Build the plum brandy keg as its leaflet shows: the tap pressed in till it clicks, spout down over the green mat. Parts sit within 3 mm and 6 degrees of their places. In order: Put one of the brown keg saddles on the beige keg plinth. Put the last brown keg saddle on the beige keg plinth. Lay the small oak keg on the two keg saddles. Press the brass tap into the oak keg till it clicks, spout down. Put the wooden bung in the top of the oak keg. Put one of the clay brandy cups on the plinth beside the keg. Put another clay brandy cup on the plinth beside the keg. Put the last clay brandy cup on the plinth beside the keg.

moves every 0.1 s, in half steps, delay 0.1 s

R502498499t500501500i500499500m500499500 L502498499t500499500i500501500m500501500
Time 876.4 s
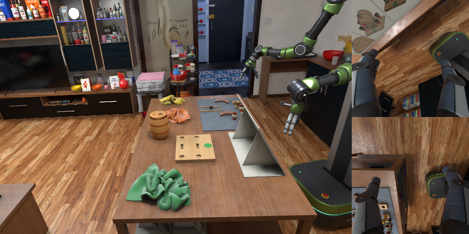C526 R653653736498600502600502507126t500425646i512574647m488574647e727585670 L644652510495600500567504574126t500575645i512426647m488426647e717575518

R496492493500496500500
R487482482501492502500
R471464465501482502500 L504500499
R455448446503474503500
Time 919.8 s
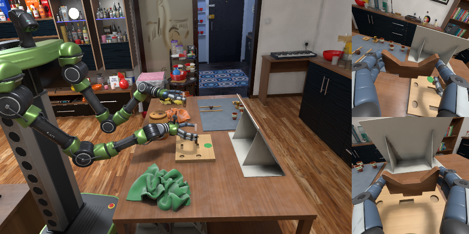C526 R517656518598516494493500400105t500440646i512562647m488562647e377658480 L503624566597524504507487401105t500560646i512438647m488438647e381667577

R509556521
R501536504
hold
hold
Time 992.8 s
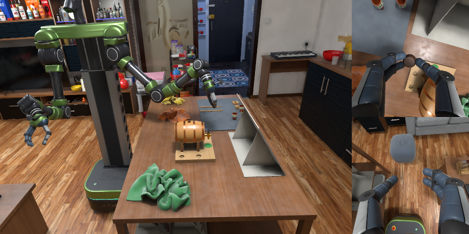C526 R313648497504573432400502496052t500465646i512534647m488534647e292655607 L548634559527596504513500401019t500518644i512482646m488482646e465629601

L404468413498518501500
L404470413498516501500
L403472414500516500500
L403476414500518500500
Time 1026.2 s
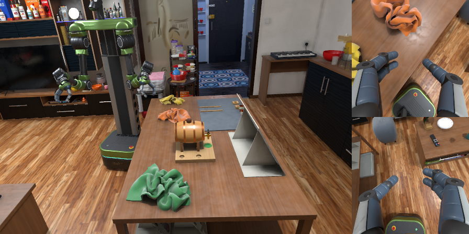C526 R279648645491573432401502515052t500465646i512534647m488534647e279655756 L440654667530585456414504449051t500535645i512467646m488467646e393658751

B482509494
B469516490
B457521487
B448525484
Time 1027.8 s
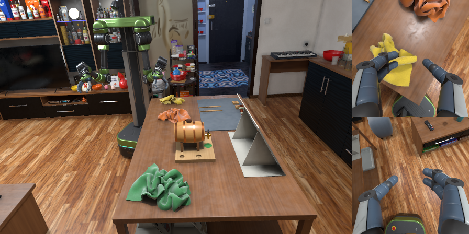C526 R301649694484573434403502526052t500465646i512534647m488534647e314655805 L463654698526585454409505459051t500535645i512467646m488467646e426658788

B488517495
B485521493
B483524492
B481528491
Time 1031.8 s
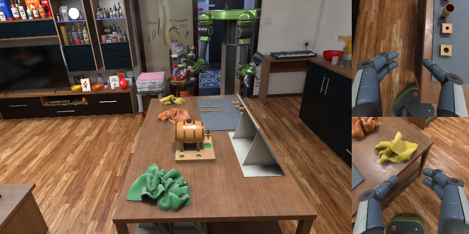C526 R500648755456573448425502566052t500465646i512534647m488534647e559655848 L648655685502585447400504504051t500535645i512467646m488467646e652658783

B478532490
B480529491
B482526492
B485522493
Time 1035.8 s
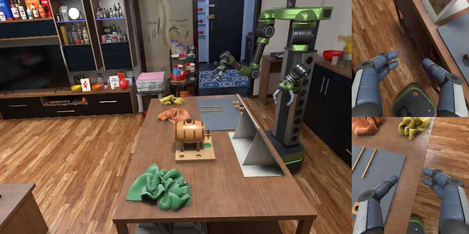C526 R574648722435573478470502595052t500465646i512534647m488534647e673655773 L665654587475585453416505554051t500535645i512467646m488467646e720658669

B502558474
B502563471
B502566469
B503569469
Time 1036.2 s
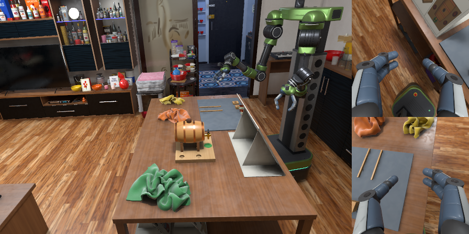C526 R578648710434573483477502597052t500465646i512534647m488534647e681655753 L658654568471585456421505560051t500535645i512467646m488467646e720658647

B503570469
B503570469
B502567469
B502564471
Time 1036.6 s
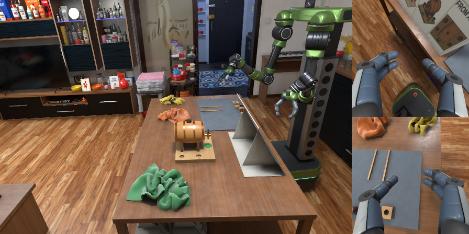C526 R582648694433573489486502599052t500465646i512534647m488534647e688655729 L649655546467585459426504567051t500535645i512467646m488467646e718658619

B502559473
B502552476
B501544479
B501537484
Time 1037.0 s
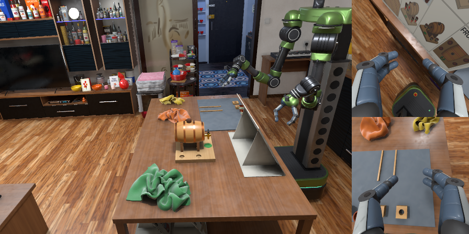C526 R585648682432573495494501600052t500465646i512534647m488534647e693655708 L640655529464585461432504573051t500535645i512467646m488467646e714658596

B501528488
B500518492
hold
hold
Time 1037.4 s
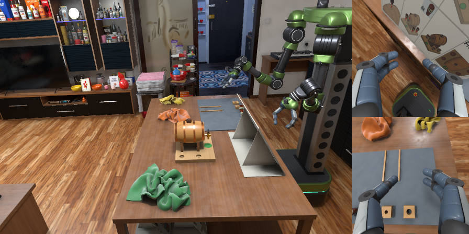C526 R585648676432573497497501600052t500465646i512534647m488534647e695655697 L636655522463585463434504575051t500535645i512467646m488467646e711658585

hold
hold
hold
hold
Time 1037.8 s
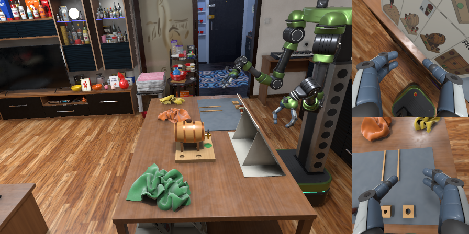C526 R585648677432573496497502600052t500465646i512534647m488534647e695655697 L636654523463585462434505575051t500535645i512467646m488467646e712658585

hold
hold
hold
L497500518500504500500
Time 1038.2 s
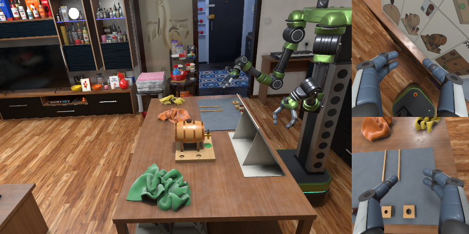C526 R585648677432573497497502600052t500465646i512534647m488534647e695655697 L636654522463585462434504575051t500535645i512467646m488467646e711658584

L490500535502510499500
L478502565502520499500
L472504588502526499500
L466506609504532499500
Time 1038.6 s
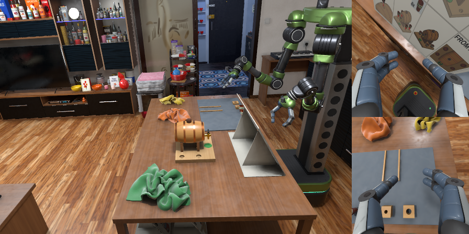C526 R585648677432573497497502600052t500465646i512534647m488534647e695655697 L634655529461585465439505579051t500535645i512466646m488467646e712658585

L465506620504534499500
L463504624504536499500
L464506626504538499500
L466504628504538499500
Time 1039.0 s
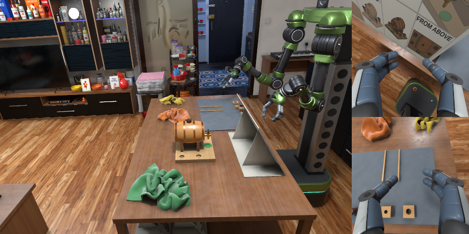C526 R585648677432573497497502600052t500465646i512534647m488534647e695655697 L627656549456586475456504590051t500535645i512466646m488467646e716658589

L468502628506538501500
L471500628506536501500
L475498630504536502500
L478498630504536502500
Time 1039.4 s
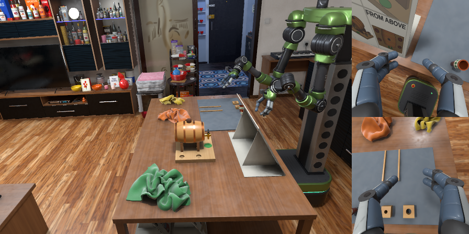C526 R585648677432573497497502600052t500465646i512534647m488534647e695655697 L621657571452587486476502597051t500535645i512466646m488467646e717658589

L481498630504536502500
L481502630503538500500
L481506628503538500500
L479520616503538500500
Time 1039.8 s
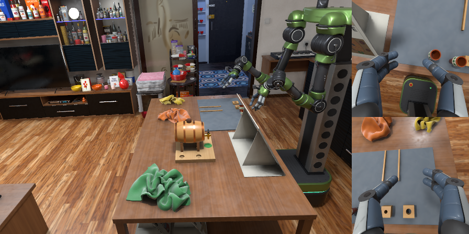C526 R585648677432573497497502600052t500465646i512534647m488534647e695655697 L618657594451587497497501600051t500535645i512466646m488467646e716658587

L479532600504534502500
L481540568503524500500
L487538537501514502500
L492528515
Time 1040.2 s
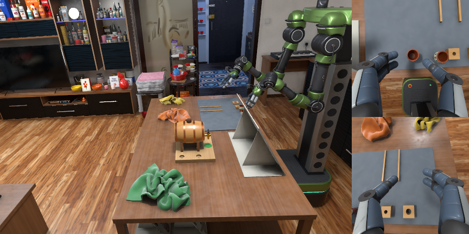C526 R585648677432573497497502600052t500465646i512534647m488534647e695655697 L614662610451587507515501599051t500535645i512466646m488467646e713658587

L497520503
L498508501
hold
hold
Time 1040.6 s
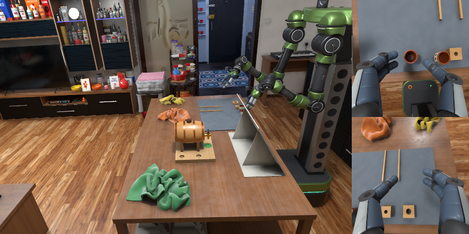C526 R585648677432573497497502600052t500465646i512534647m488534647e695655697 L613665611451587508516501599051t500535645i512466646m488467646e714658587

hold
L498512501
L494524502502502499500
L491540502
L488544502
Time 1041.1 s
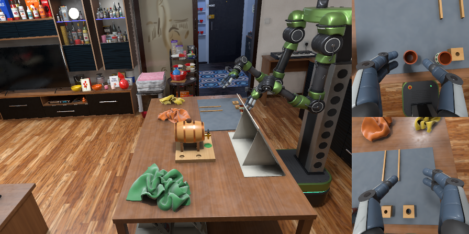C526 R585648677432573497497502600052t500465646i512534647m488534647e695655697 L613668611451587508517500599051t500535645i512466646m488467646e714658587

L491542502
L493532501
L497522503
L498514501
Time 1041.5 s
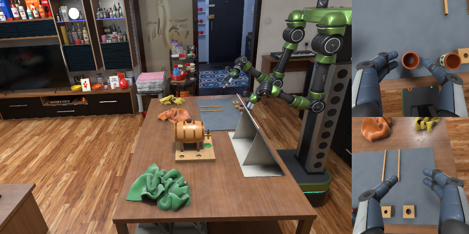C526 R585648677432573497497502600052t500465646i512534647m488534647e695655697 L611675611451587509517500598051t500535645i512466646m488467646e715658587

hold
hold
hold
Lt500496500i500504500m500504500
Lt500489500i500512500m500511500
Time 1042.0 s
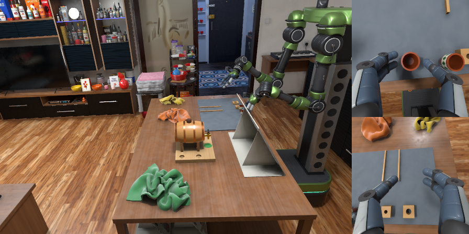C526 R585648677432573497497502600052t500465646i512534647m488534647e695655697 L610676611451587509517500598051t500535645i512467646m488467646e716658587

Lt500489500m500511500
Lt500499500i500501500m500500501
Lt500497500i500502500m500502500
Lt500493498i500505499m500505499
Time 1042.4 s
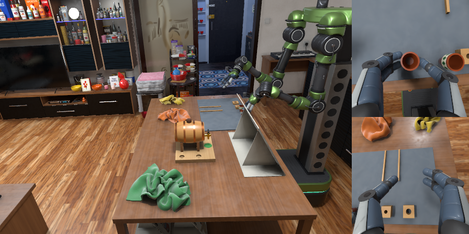C526 R585648677432573497497502600052t500465646i512534647m488534647e695655697 L610676611451587509517500598035t500527645i512475647m488474647e716658587

R503498497 L502496499t500488497i500509498m500509498
R513500487502498499500 L502484499
R524504472500498497500 L500466500i500509498m500508498
R541508450502496493500 L493442498500498503500
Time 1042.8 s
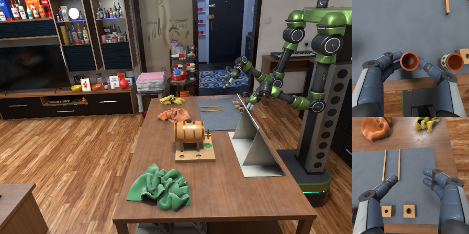C526 R586648676432574497496501600052t500465646i512534647m488534647e695655697 L610675611451587509517500598030t500523645i512476646m488476646e715658587

R556512430501494492500 L480426491
R567514415503492487500 L452430480498496504500
R574516405501490486500 L423442467498496504500
R577518402501490486500 L401462460497494505500
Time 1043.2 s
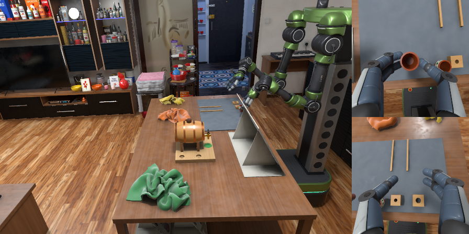C526 R596650664436577495493501600052t500465646i512534647m488534647e700656695 L605664610449586508516500599030t500523645i512476646m488477646e708658587

R579520401501490486500 L393472456
R577524402501488486500 L396482456495496504500
R576530403503488485500 L404486460497496503500
R563540413503490485500 L425490469497496503500
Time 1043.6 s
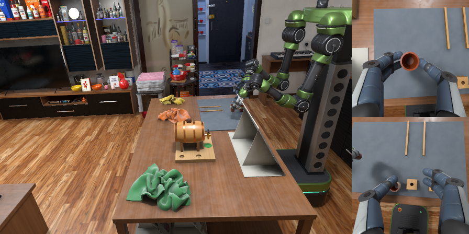C526 R608655647444582493487500599052t500465646i512534647m488534647e705657693 L587660602448585505514502599030t500523645i512477646m488477646e691655586

R549550428501492486500 L445492478
R528550453502494490500 L469494487
R512544477501496494500
R501528492
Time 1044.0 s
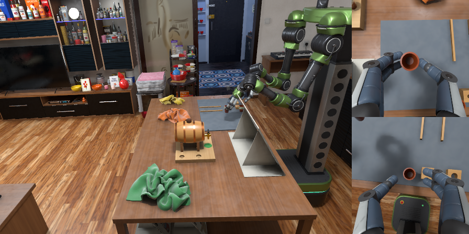C526 R616663635450586492483499598052t500465646i512534647m488534647e708657692 L578659598447585504512503599030t500523645i512477646m488477646e681652584

R499516498
R498506501
hold
R501500502
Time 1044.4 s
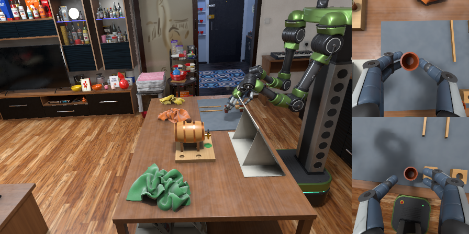C526 R616666635451587491482500598052t500465646i512534647m488534647e708657692 L578659598447585504512503599030t500523645i512477646m488477646e681652584

hold
hold
R498510501
R494522499
R492538499497500500500
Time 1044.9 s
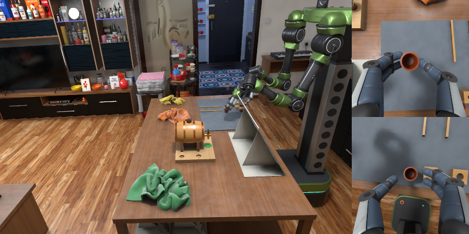C526 R615667635451587491482500598052t500465646i512534647m488534647e708657692 L578659598447585504512503599030t500523645i512477646m488477646e681652584

R490542501
R492538499
R494528499
R497518500
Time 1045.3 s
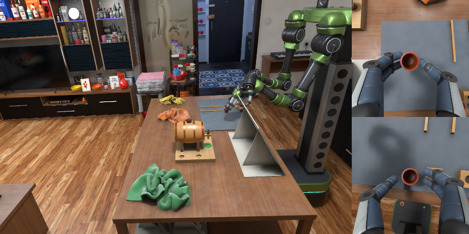C526 R614674635451587490482501598052t500465646i512534647m488534647e710657693 L578659598447585504512503599030t500523645i512477646m488477646e681652584

R500512500
hold
hold
hold
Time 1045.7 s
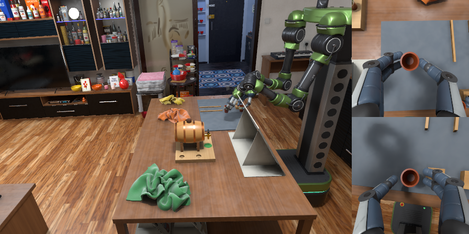C526 R613676635451587490482501598052t500465646i512534647m488534647e710657693 L578659598447585504512503599030t500523645i512477646m488477646e681652584

Rt500505500i500496500m500496500
Rt500512500i500488500m500488500
Rt500512500i500488500m500488500
Rt500502500i500498500m500498500
Rt500506498i500496499m500496499
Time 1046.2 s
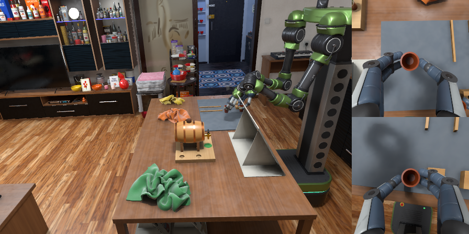C526 R613676635451587490482501598032t500475646i512524647m488524647e710657693 L578659598447585504512503599030t500523645i512477646m488477646e681652584

Rt500510497i500493498m500493498
R501496502t500512496i500490497m500490497 L501496502500500503500
R501484502t500510497m500491498 L498484501499500506500
R500466503501500502500 L494466499499500508500
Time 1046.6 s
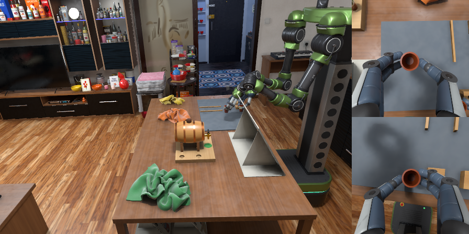C526 R613676635451587490482501598029t500477645i512524646m488523646e710657693 L578658598446584503512503599030t500523645i512477646m488477646e681652584

R499444506503500503500i500491498 L486438496499498514500
R499426514502500506500 L479414494499498521500
R494418536503502510500 L474394493499498527500
R490420563504502515500 L471384496500498528500
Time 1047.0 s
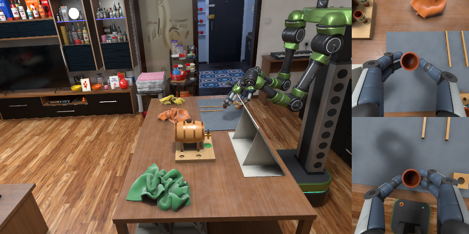C526 R613666636449586491482500598029t500477645i512523646m488523646e708657692 L575648597439579503511505599030t500523645i512477646m488477646e679651584

R487434581504504515500 L471380496499498530500
R486450587504504515500 L469376494499498530500
R487466576505504512500 L471378493499498530500
R491476557505504509500 L471378493499498530500
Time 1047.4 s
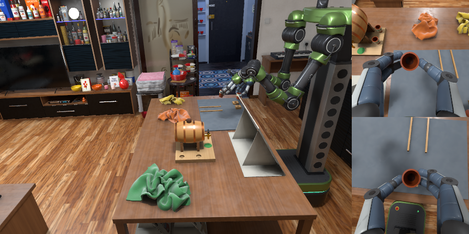C526 R610655649442581494484496599029t500477645i512523646m488523646e707657693 L569627596426568502509507599030t500523645i512477646m488477646e672648583

R496486532502502506500 L472384495499498530500
L475392495499498527500
L481412495499498521500
L486434496500498516500
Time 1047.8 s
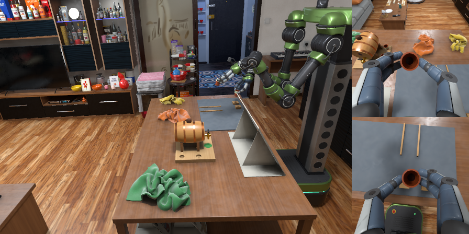C526 R609653655439579495485494599029t500477645i512523646m488523646e708657694 L563608595416555500506509599030t500523645i512477646m488477646e664643582

L493462498
L497480500499500506500
hold
hold
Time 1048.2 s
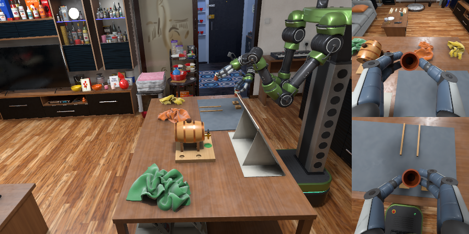C526 R609653655439579496485494599029t500477645i512523646m488523646e708657694 L562601595414550500505509599030t500523645i512477646m488477646e660641582

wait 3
B500501500
B499504499
B497508497
B496512495
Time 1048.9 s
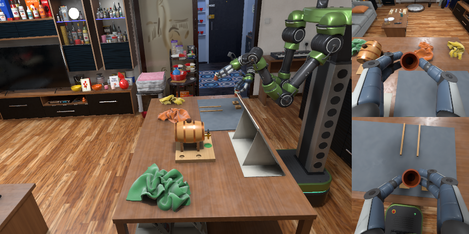C526 R609653654439579496485494599029t500477645i512523646m488523646e709657694 L562601595413550500505510599030t500523645i512477646m488477646e660641581

B494517494
B493522492
L503500497i500510497 B492526490
B491530489
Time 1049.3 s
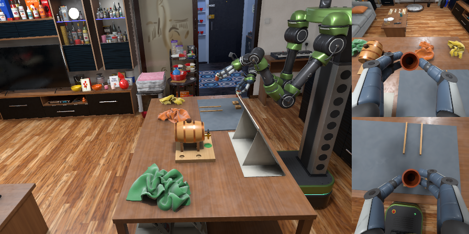C526 R611653650439579497487494599029t500477645i512523646m488523646e712657688 L563601591413550501507510599030t500523645i512477646m488477646e661641576

B489534488
R503498500 B488538486
B487541484
B486545483
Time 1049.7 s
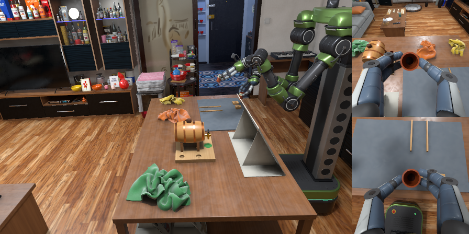C526 R615653640439579499491494599029t500477645i512523646m488523646e717657675 L565601583414550504510510599029t500523645i512477646m488477646e663641565

B485549482
B484552481
B483555480
B482558479
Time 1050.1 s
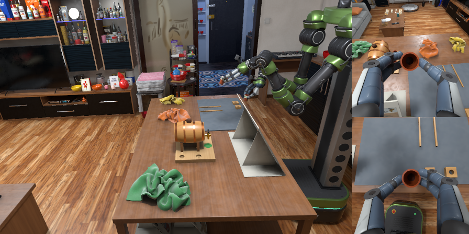C526 R621653627439579502496494600029t500477645i512523646m488523646e724657655 L567601572414550509516510598029t500523645i512477646m488477646e664641549

B481561478
B480564476
B480566475
B479568475
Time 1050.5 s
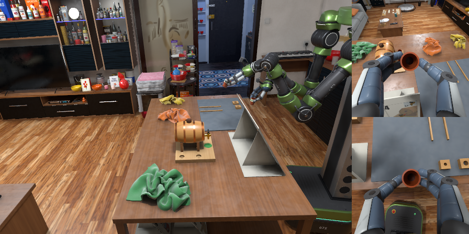C526 R626653609439579506502494600029t500477645i512523646m488523646e731657631 L570601557415550514522510597029t500523645i512477646m488477646e665641528

B479570475
B478572474
B478573473
B478574472
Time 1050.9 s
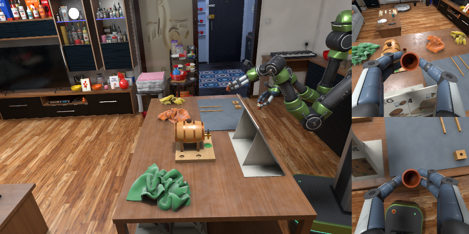C526 R632653587440579510510494599029t500477645i512523646m488523646e738657602 L571601541416550521529509595029t500523645i512477646m488477646e664641504

B478575472
B477576472
B477576472
B477576472
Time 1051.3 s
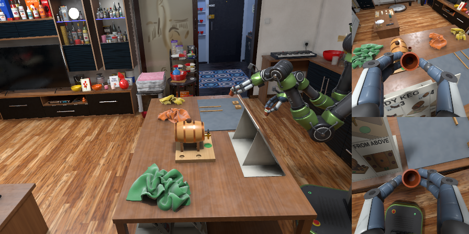C526 R635653564441579515518494598029t500477645i512523646m488523646e742657570 L571601523418550527537509593029t500523645i512477646m488477646e661641479

B477576472
B477576473
B477575473
B478573473
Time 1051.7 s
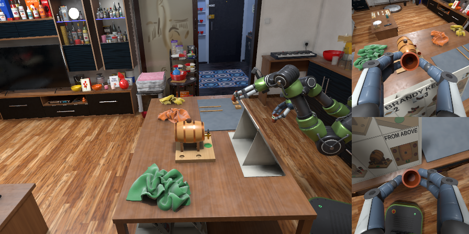C526 R637653541442579520525494597029t500477645i512523646m488523646e744657538 L570601504420550534544509589029t500523645i512477646m488477646e655641454

B478572473
B479571474
B479569474
Rt500508498m500491497 B480567475
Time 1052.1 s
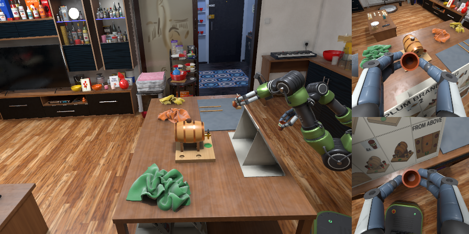C526 R637653518444579524533494594029t500477645i512523646m488523646e744657507 L567601487423550540551509586029t500523645i512477646m488477646e649641430

B480565476
B481563477
B481560478
B482557479
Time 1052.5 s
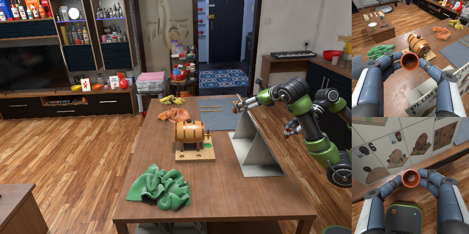C526 R635653497446579528539494592029t500477645i512523646m488523646e741657479 L564601471426550545557509582029t500523645i512477646m488477646e641641409

B483554480
B485550481
B486547483
B487543484
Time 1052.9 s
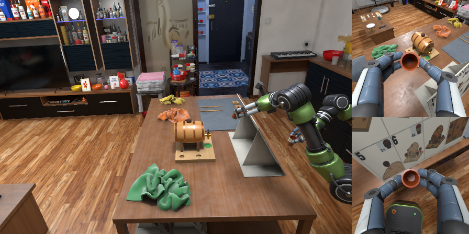C526 R633653480448579531545494589029t500477645i512523646m488523646e737657456 L560601458429550550561509578029t500523645i512477646m488477646e633641392

B487540485
B488536487
B490532489
B491528490
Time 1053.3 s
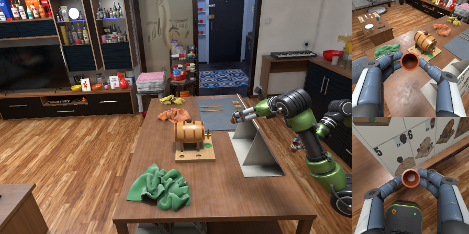C526 R631653468449579534548494587029t500477645i512523646m488523646e734657439 L556601449431550553565509576029t500523645i512477646m488477646e627641379

B492524491
B494519493
B496515494
B497510496
